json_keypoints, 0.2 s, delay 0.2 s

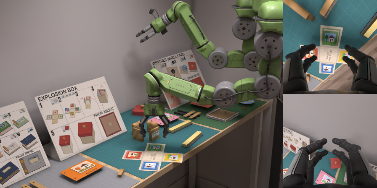R 582 -339 441, 79 -20 -57, -24 -97 0, 12, tips 18 -14 147, 18 14 147, -18 14 147, -18 -14 147. L 526 87 86, 0 0 -100, -100 7 0, 76, tips 18 46 147, 18 -46 147, -18 -46 147, -18 46 147. Base. Camera 568 1766 833, 1 -95 -32, -100 0 -1
{"right": {"points": [486.9, -314.7, 509.6, 586.2, -322.9, 440.9, 578.4, -354.3, 440.9], "thumb": [18.3, -14.2, 146.7], "index": [18.4, 14.1, 146.8], "middle": [-18.4, 14.4, 147.0], "ring": [-18.4, -13.9, 146.7]}, "left": {"points": [526.4, 87.0, 205.7, 478.2, 90.8, 85.9, 573.7, 84.0, 85.5], "thumb": [18.3, 46.1, 146.8], "index": [18.4, -45.7, 146.8], "middle": [-18.4, -45.7, 146.6], "ring": [-18.4, 45.7, 146.6]}, "base": [0.0, 0.0, 0.000]}

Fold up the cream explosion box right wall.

{"right": {"points": [487.0, -314.9, 509.7, 586.3, -322.9, 440.8, 578.4, -354.6, 440.8], "thumb": [18.3, -14.1, 146.6], "middle": [-18.4, 14.1, 146.9], "ring": [-18.4, -13.6, 146.9]}, "left": {"points": [525.6, 73.8, 207.1, 477.3, 81.5, 87.4, 572.7, 67.1, 86.9], "thumb": [18.3, 46.3, 146.8], "index": [18.4, -46.5, 146.8], "middle": [-18.4, -45.6, 146.5], "ring": [-18.4, 46.4, 146.6]}, "base": [0.0, 0.2, 0.000]}
